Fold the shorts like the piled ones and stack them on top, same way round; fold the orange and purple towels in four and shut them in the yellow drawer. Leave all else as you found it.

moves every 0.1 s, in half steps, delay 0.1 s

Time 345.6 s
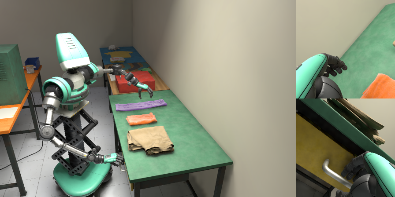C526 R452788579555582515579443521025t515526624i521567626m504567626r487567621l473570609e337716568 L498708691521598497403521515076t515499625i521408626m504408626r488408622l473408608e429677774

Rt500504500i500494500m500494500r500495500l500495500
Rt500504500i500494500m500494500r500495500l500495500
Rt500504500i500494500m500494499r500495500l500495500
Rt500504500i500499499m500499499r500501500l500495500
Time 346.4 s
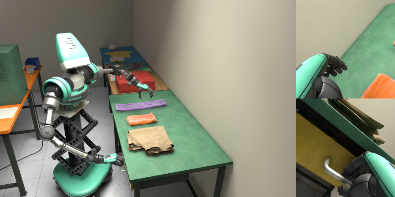C526 R452788579555582515579443521009t515536624i521561625m504560626r487564622l472559610e337716568 L498708691521598497403521515076t515499625i521408626m504408626r488408622l473408608e429677774

Rt500505500
Rt500504500
Rt501508497i500495499m500497499r500498499l500498499
Rt502521490i499488496m500493497r501497499
Rt504531482i499481493m500489495r501495499l501497499
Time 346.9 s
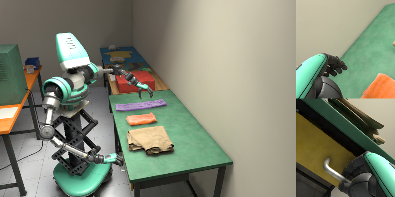C526 R451788579555582515579443522003t516543624i521560625m504560626r487563621l472559609e337716568 L498708691521598497403521515076t515499625i521408626m504408626r488408622l473408608e429677774

Rm500489495
Rt504530483r500495499
Rt504529484
R496494498501502499500r500495498
R490496498
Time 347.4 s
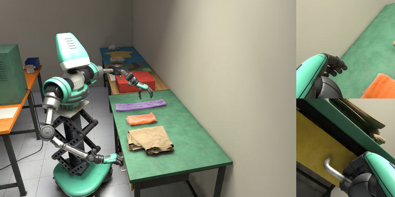C526 R452788579555582515579443522000t516544623i521559625m504558625r487562622l472560609e337716568 L498708691520598497403521515076t515499625i521408626m504408626r488408622l473408608e429677774

R486496497
R480494494
R478494494
R475494494
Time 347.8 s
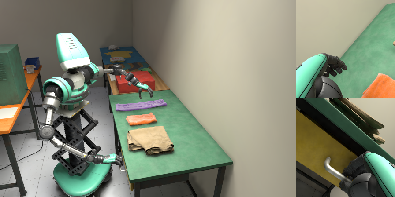C526 R450788578556582514579443522000t516545623i521559625m503558625r487562622l472560609e335716568 L498708691520598497403521515076t515499625i521408626m504408626r488408622l473408608e429677774

R473494492
R473494492
R480494494
hold
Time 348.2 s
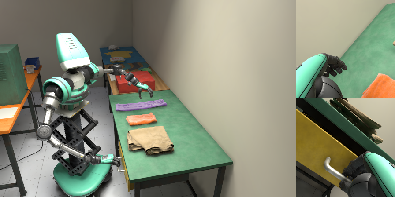C526 R446788577556582514579443522000t516545623i521559625m503558625r487562622l472560609e332715567 L498708691520598497403521515076t515499625i521408626m504408626r488408622l473408608e429677774

Rt503528485i499483493
hold
R492494497
R483494494
R469494491
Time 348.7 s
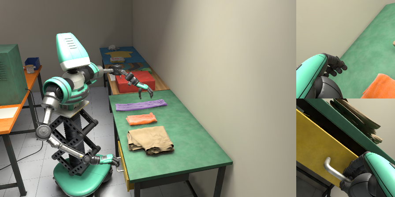C526 R444788577556582514579443522000t515545623i520559625m503558625r487562622l472560609e331714567 L498708691520598497403521515076t515499625i521408626m504408626r488408622l473408608e429677774

R457494486
R450494484
R445494483
R445494483
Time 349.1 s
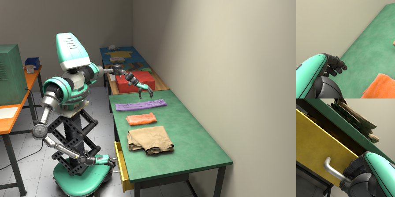C526 R436788575556582514579443522000t515545623i520559625m503558625r487562622l472560609e325712566 L498708691520598497403521515076t515499625i521408626m504408626r488408622l473408608e429677774

R445494483
R445494483
R445494483
R447494481
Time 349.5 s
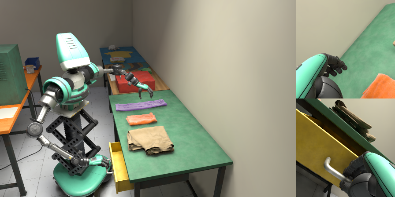C526 R425788572556582514579443522000t515545623i520559625m503558625r487562622l472560609e318708565 L498708691520598497403521515076t515499625i521408626m504408626r488408622l473408608e429677774

R447494481
R447494481
R447494481t503527485m501490495r501494498l500497499
R447494481
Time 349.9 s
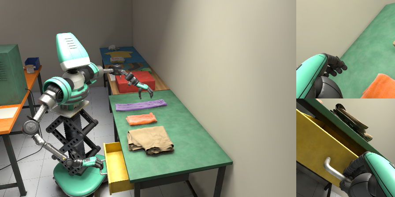C526 R415788569555582514579443522000t515545623i520559625m504558625r487562622l472560609e312704565 L498708691520598497403521515076t515499625i521408626m504408626r488408622l473408608e429677774

R447494481
R447494481
R447494481
R448494480
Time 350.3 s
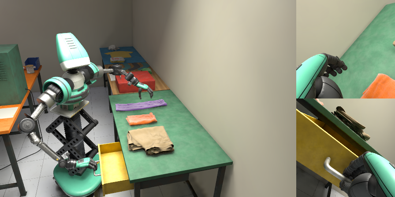C526 R405788567555582515579443522000t515545623i520559625m504558625r488562622l472560609e308700564 L498708691520598497403521515076t515499625i521408626m504408626r488408622l473408608e429677774

R458494482
R469494485
R482494490
Rt502526486
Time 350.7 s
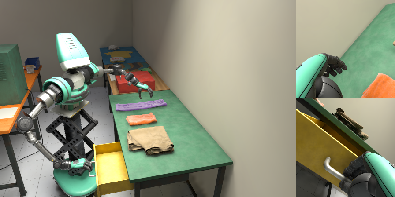C526 R399789565555582515579443522000t516545623i520559625m504558625r488562622l472560609e306697564 L498708691520598497403521515076t515499625i521408626m504408626r488408622l473408608e429677774

hold
hold
R488494493
R476492492
R471494492
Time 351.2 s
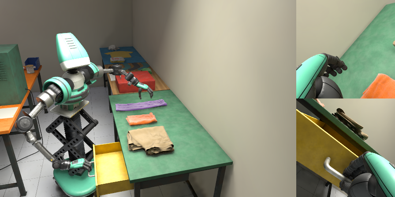C526 R397789565555582515579443522000t515544623i520559625m504558625r488562622l472560609e305696564 L498708691520598497403521515076t515499625i521408626m504408626r488408622l473408608e429677774

R472494491
R472494491
R475494491
R478494491
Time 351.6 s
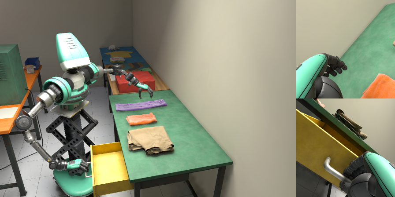C526 R392789564555582515579443522000t515544623i519559625m504558625r488562622l472560609e304694564 L498708691520598497403521515076t515499625i521408626m504408626r488408622l473408608e429677774

R482494492
R486494494
hold
hold
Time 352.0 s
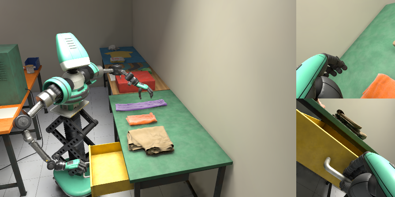C526 R390789563555582515579443522000t515544623i519559625m504558625r488562622l472560609e303694564 L498708691520598497403521515076t515499625i521408626m504408626r488408622l473408608e429677774

hold
R489494494
R482494492
R479494492
R482494492t502525487i501482492r500494497l500497500
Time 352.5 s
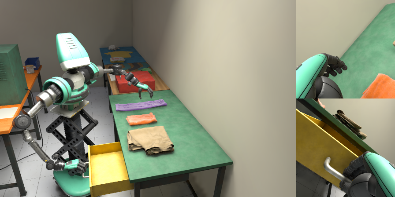C526 R388789563555582515579443522000t515544623i519559625m504558625r488562622l472560609e303693564 L498708691520598497403521515076t515499625i521408626m504408626r488408622l473408608e429677774

R486492494
hold
R494494497i498485494l499497499
hold
hold
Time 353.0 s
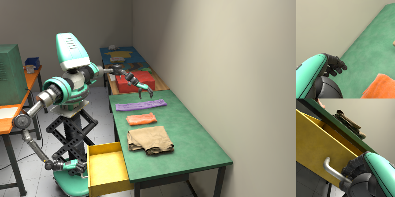C526 R387789562555582514579443522000t516544623i523558625m504557625r487561621l472559609e302693564 L498708691520598497403521515076t515499625i521408626m504408626r488408622l473408608e429677774

R489494494
R482494492
R479494492
R480494494i497484493r500495498l500497500
R486494494
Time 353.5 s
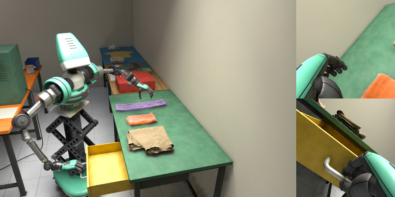C526 R385789562555582515579443522000t516544623i523558625m504557625r487561621l472559609e302692564 L498708691520598497403521515076t515499625i521408626m504408626r488408622l473408608e429677774

hold
hold
hold
R489494494l501496499
R485494492
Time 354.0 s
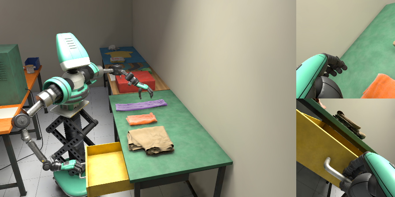C526 R384789562555582515579443522000t515544623i521559625m504558625r487561621l472560609e302691564 L498708691520598497403521515076t515499625i521408626m504408626r488408622l473408608e429677774

R480494491
R480494491
hold
R492494494
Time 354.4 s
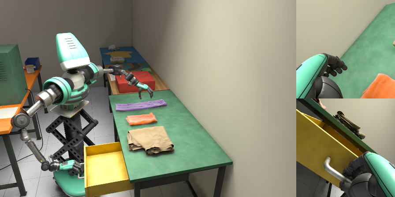C526 R381789561555582515579443522000t515544623i521559625m504558625r487561621l472559609e301691564 L498708691520598497403521515076t515499625i521408626m504408626r488408622l473408608e429677774

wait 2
R499496499t500513495i500491497m501495498r500497499l500498500
R500498500t500501500i500499500m500499500r500500501l500500501
R500498500t500499500i500501500m500501500r500501500l500501500
Rt500499500i500502500m500502500r500502500l500502500
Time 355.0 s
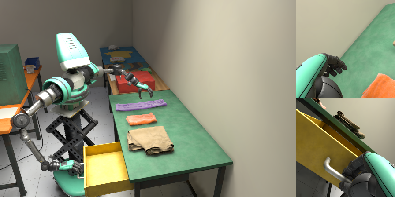C526 R381788561556582514579443522001t515542624i521559625m504558626r487562622l472560610e301691564 L498708691521598497403521515076t515499625i521408626m504408626r488408622l473408608e429677774

Rt500499499i500502499m500502499r500503499l500502500
Rt500498500i500503500m500503500r500503500l500502500
R497496500t500487500i500510500m500509500r500508500l501505499
R496492498t500483501i500512501m500512500r501510500l501510499
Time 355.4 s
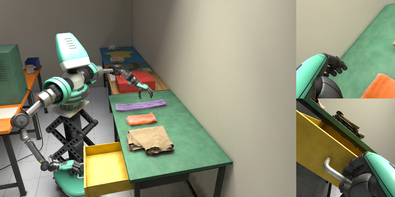C526 R381788561556582515579443521011t515538624i521564625m504563625r487567621l472563609e301691564 L498708691521598497403521515076t515499625i521408626m504408626r488408622l473408608e429677774

R492484497i500508501m500508500r501507500l500510500
R489480497i500502500m500503500r501502500
R492486500i500498500r500498500
hold
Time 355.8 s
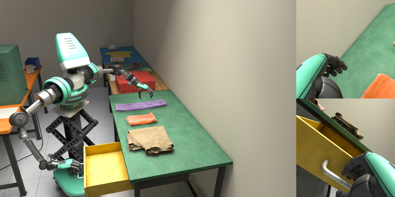C526 R379785560555582515579443521032t515524624i521571625m504571625r488573621l472573609e300687563 L498708691521598497403521515076t515499625i521408626m504408626r488408622l473408608e429677774

Rt500499500
hold
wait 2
Re490506510
Re474522527
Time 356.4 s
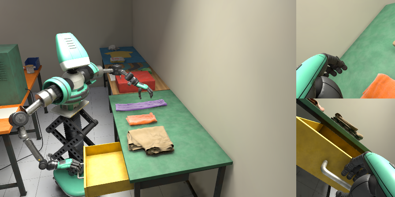C526 R379785561556582515579442521032t515523624i521570625m504571625r487571621l472573609e300687564 L498708691521598497403521515076t515499625i521408626m504408626r488408622l473408608e429677774

Re463530540
R500498500e462536547
Re466540551
Re471544554
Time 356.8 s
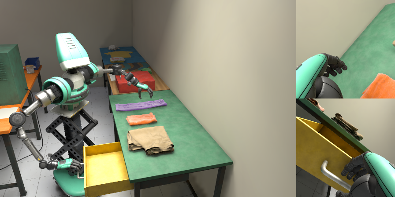C526 R379785560556582515579443521032t515523624i521570625m504571625r487571621l472573609e292695573 L498708691520598497403521515076t515499625i521408626m504408626r488408622l473408608e429677774

Re479542553
Re484544553
Re490546553
Re494550558
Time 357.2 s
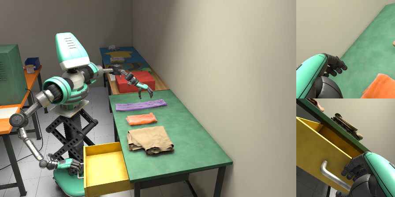C526 R379785560555582515579443521032t515523624i521570625m504571625r487571621l472573609e288704585 L498708691521598497403521515076t515499625i521408626m504408626r488408622l473408608e429676774

Re501552559
Re508552561
R501498501499498499500e516552561
Re525554562
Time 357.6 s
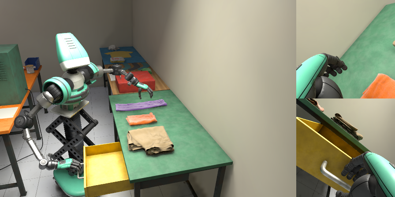C526 R379785560556582515579442521032t515523624i521570625m504571625r487571621l472573609e290715598 L498707691521598497403521515076t515499625i521408626m504408626r488408622l473408608e429677774

Re533554562
R500500500t500499500i500501500m500501500r500501500l500501500e542552559
R489488497t500493500i500507500m500506500r500506500l500506500e526530542 L498500507500498500500
R473470492t500488500i500512500m500512500r500512500l500510500e495500518 L497500517500496503500
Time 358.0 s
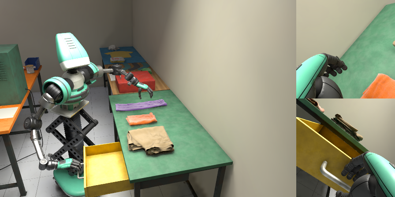C526 R379784560556582515579442521035t515522624i521572626m504572625r487573621l472575609e296725610 L498708691521598497403521514076t515499625i521408626m504408626r488408622l473408608e429676775

R472448493500498503500t500484500i500515500m500515500r500514500l500514500e471480508 L495498527500496503500
R483428499498498504500r500511500 L493498534500494503500
R498416507500496506500 L495500538500492503500
R514408515498494507500l500501500 L496500537500494503500
